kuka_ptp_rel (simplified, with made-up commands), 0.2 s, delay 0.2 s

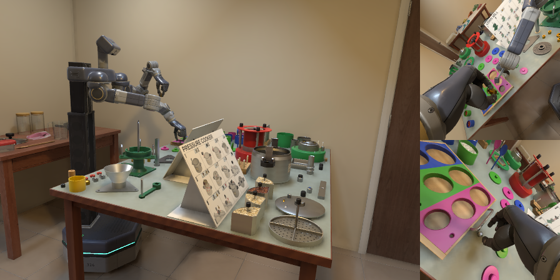R joints -5 81 -101 73 46 -79 97, 525 88 61, 0 0 -100, 99 -16 0, 15, tips 15 25 125, 15 68 125, 6 43 74, -10 40 66, -21 39 60. L joints 72 90 -41 114 106 -97 10, 369 233 355, 0 0 -100, -79 62 0, 5, tips 15 -32 124, 16 -59 125, 6 -45 62, -10 -42 56, -22 -42 51. Torso joints 559. Base. Camera 694 -1887 493, 2 98 -21, 100 -1 4

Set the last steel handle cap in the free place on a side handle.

R: PTP_REL {A1 -0.07, A2 -0.07, A3 -0.02, A4 -0.10, A5 -0.05, A6 0.04, A7 0.02}
L: GRIP(0.0)
